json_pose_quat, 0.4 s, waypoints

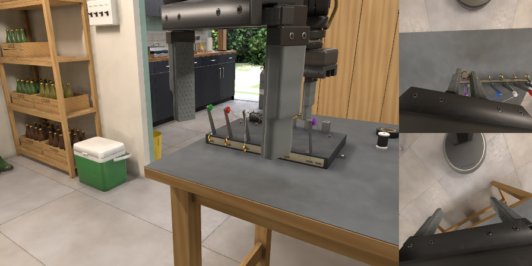R 311 -61 1091, 0 0 -100, 0 100 0, 110. L 644 119 1014, 3 1 -100, -10 99 1, 21. Base. Camera 159 -255 1159, 53 79 -30, 83 -56 -2
{"right": {"position": [0.311, -0.061, 1.091], "rotation": [0.000, -0.001, -1.000, 0.000], "gripper": 0.110}, "left": {"position": [0.644, 0.119, 1.014], "rotation": [0.016, -0.052, 0.999, 0.006], "gripper": 0.021}, "base": [0.000, 0.000, 0.000]}

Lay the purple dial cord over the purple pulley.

{"left": {"position": [0.657, 0.123, 0.931], "rotation": [0.127, -0.052, 0.990, 0.039], "gripper": 0.015}}
